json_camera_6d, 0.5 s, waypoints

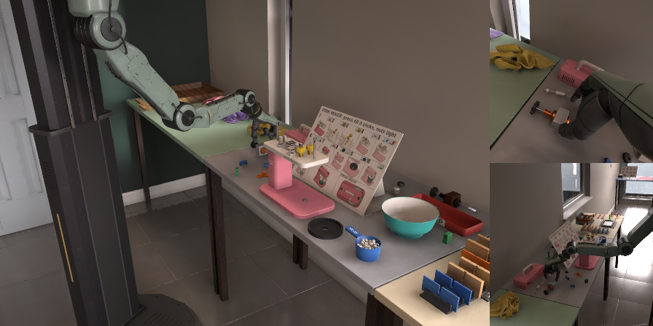R 84 -114 1990, -8 80 59, 90 -19 39, 38, tips 19 17 149, 20 95 150, 8 52 90, -13 49 79. Base. Camera 1549, -3 -92 -39
{"arm": {"position": [0.084, -0.114, 1.990], "rotation": [-0.424, -0.564, 0.708, 0.902, -0.194, 0.385], "gripper": 0.038, "thumb": [0.019, 0.017, 0.149], "index": [0.020, 0.095, 0.150], "middle": [0.008, 0.052, 0.090], "ring": [-0.013, 0.049, 0.079]}, "base": [0.000, 0.000, 0.000]}

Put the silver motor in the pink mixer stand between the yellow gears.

{"arm": {"position": [0.077, -0.085, 2.011], "rotation": [-0.425, -0.563, 0.709, 0.902, -0.194, 0.386], "gripper": 0.038, "thumb": [0.019, 0.017, 0.149], "index": [0.019, 0.096, 0.150], "middle": [0.008, 0.052, 0.089], "ring": [-0.013, 0.049, 0.079]}, "base": [0.000, 0.000, 0.000]}
